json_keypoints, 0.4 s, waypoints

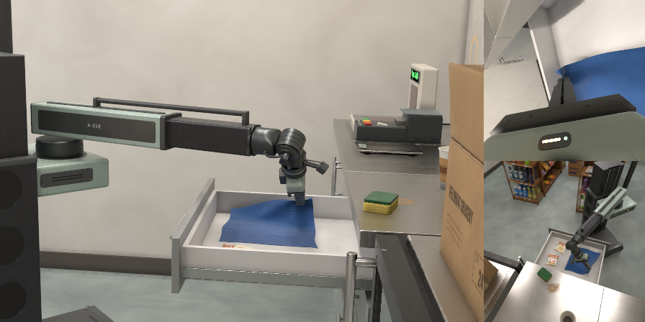R 514 -580 78, 55 37 -75, -52 -55 -66, 2. Camera -856 -1952 593, 63 75 -21, 77 -64 3
{"arm": {"points": [447.9, -625.3, 167.8, 519.5, -574.1, 85.5, 507.9, -586.5, 70.8]}}

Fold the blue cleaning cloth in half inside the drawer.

{"arm": {"points": [380.8, -679.9, 181.5, 465.6, -632.1, 110.7, 456.5, -642.0, 95.9]}}
